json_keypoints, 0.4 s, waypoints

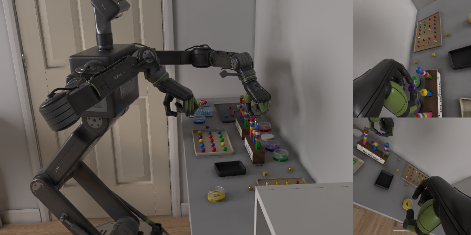R 390 -286 238, 0 1 -100, 99 16 0, 13, tips 17 27 106, 18 67 107, 7 44 74, -10 40 66, -21 39 60. L 609 -17 152, -1 4 -100, -71 70 3, 5, tips 18 -31 107, 18 -60 108, 6 -44 71, -10 -41 63, -21 -39 58. Base. Camera 673 -1431 660, -24 91 -34, 97 24 -4
{"right": {"points": [390.0, -287.4, 358.3, 374.1, -289.0, 238.2, 406.6, -283.8, 238.4], "thumb": [17.2, 27.2, 106.5], "index": [17.5, 66.6, 107.5], "middle": [6.6, 43.7, 74.1], "ring": [-9.6, 40.0, 65.9], "little": [-21.4, 38.5, 59.9]}, "left": {"points": [610.7, -20.9, 271.6, 600.2, -7.6, 152.1, 618.4, -25.4, 151.3], "thumb": [18.0, -31.2, 106.9], "index": [18.1, -59.8, 107.9], "middle": [6.2, -43.6, 71.5], "ring": [-9.6, -40.9, 63.2], "little": [-21.3, -39.5, 57.6]}, "base": [0.0, 0.0, 0.000]}

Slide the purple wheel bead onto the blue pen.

{"right": {"points": [389.9, -287.4, 358.3, 374.0, -289.0, 238.2, 406.7, -283.8, 238.4], "thumb": [17.1, 26.6, 106.4], "index": [17.5, 66.6, 107.4], "middle": [6.6, 43.8, 73.6], "ring": [-9.6, 40.6, 65.4], "little": [-21.3, 38.6, 59.9]}, "left": {"points": [613.5, -20.0, 263.5, 603.8, -7.5, 143.9, 620.5, -23.8, 143.2], "thumb": [17.8, -32.4, 105.4], "index": [18.2, -57.6, 106.9], "middle": [6.1, -43.5, 72.0], "ring": [-9.7, -41.0, 63.0], "little": [-21.4, -39.4, 57.1]}, "base": [-0.1, -0.2, 0.000]}
